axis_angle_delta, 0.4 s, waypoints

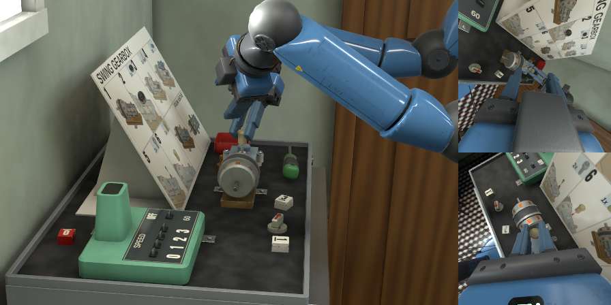R 652 -39 120, 18 64 -75, 96 -26 0, 19. L 648 130 238, 40 -63 -67, 36 -57 74, 52. Base. Camera 428 1333 596, 17 -92 -35, -98 -18 2

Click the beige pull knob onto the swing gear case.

right position: 0.0 0.0 -0.8; gripper: 0.0
base: 0.0 0.0 0.0
